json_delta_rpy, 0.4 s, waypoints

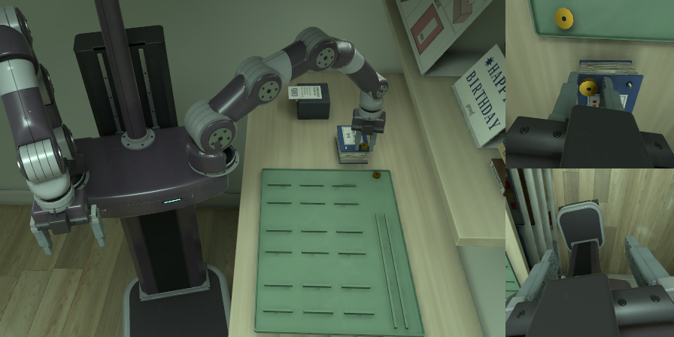R 326 -123 309, 0 0 -100, 0 -100 0, 94. L -91 668 68, 0 0 -100, -37 -93 0, 32. Base. Camera 1040 132 1122, -72 12 -69, 18 98 -3

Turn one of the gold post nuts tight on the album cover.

{"right": {"position": {"x": 0.0, "y": -0.2, "z": -0.2}, "rotation": {"roll": 0.0, "pitch": 0.1, "yaw": 0.0}}, "left": {"position": {"x": -0.9, "y": 1.6, "z": 1.8}, "rotation": {"roll": -0.1, "pitch": 0.0, "yaw": 42.5}}, "base": {"forward": -0.3, "left": 0.0, "turn_left": 0.0}}
